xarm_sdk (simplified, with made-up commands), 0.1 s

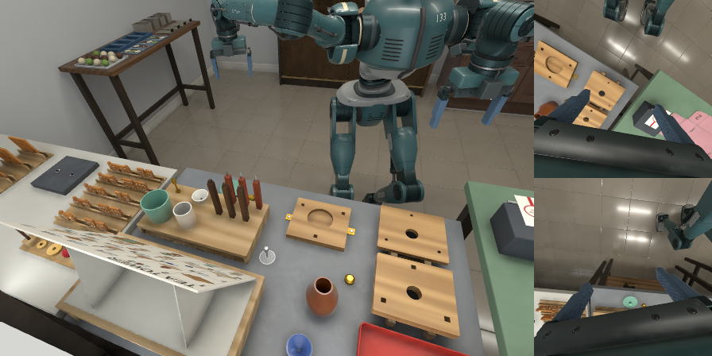R 64 -589 1016, 0 0 -100, 0 100 0, 110. L 480 -8 1039, 0 0 -100, 0 100 0, 110. Base. Camera 1036 -434 1418, -72 -5 -69, 0 100 -7
right.set_servo_cartesian([64.4, -588.7, 1016.2, -179.9, 0.0, -180.0])
right.set_gripper_position(850)
left.set_servo_cartesian([480.4, -7.8, 1039.4, -179.9, 0.1, -180.0])
left.set_gripper_position(850)
base.move(0.0, 0.0, 0.0)

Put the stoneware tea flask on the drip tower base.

right.set_servo_cartesian([64.7, -589.1, 1015.9, -180.0, 0.0, -180.0])
left.set_servo_cartesian([480.8, -8.3, 1039.2, -180.0, 0.0, -180.0])
base.move(17.8, -20.6, -1.4)
